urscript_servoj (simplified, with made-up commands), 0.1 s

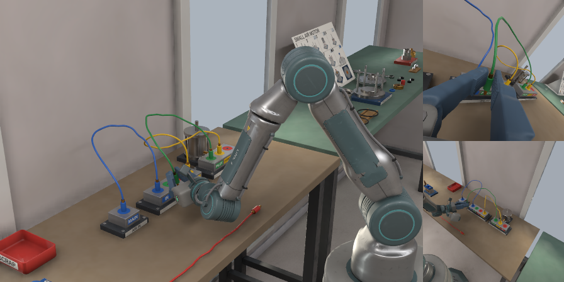R joints -13 27 129 -115 74 -35, 592 -91 966, 66 -74 -9, -71 -66 23, 12. Torso joints 46. Camera 169 1268 1664, 21 -90 -39, -97 -23 0
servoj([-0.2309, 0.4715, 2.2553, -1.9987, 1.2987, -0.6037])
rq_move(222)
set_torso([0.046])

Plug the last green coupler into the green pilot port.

servoj([-0.0475, 0.4784, 2.3490, -2.4309, 1.3153, -0.2847])
rq_move(236)
